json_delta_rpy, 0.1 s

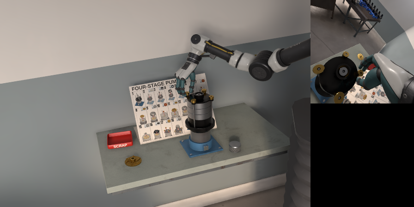R 573 -394 282, 0 -1 -100, 60 80 -1, 27, tips 14 25 124, 24 67 125, 6 67 125, -10 41 58, -22 39 53. Base. Camera 259 943 880, 30 -85 -43, -95 -29 -9

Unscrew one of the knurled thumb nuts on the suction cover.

{"arm": {"position": {"x": -0.5, "y": 0.3, "z": -0.3}, "rotation": {"roll": 0.0, "pitch": -0.2, "yaw": -9.7}, "grip": 0.29}}
